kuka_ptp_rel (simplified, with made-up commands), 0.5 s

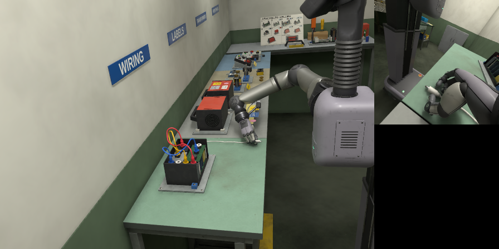R joints 111 80 45 89 -47 -89 -86, 319 -339 851, -44 -1 -90, -3 100 0, 13, tips 14 21 91, 14 58 91, 5 36 62, -9 34 55. Torso joints 745. Base. Camera 236 927 1523, 27 -87 -40, -96 -24 -12

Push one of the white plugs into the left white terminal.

PTP_REL {A1 -0.12, A2 -0.07, A3 -0.11, A4 -0.04, A5 0.05, A6 0.17, A7 -0.14}
GRIP(5.6)
SET_thumb({thumb_x 0.6, thumb_y 5.4, thumb_z -0.4})
SET_index({index_x 0.0, index_y -4.9, index_z 0.1})
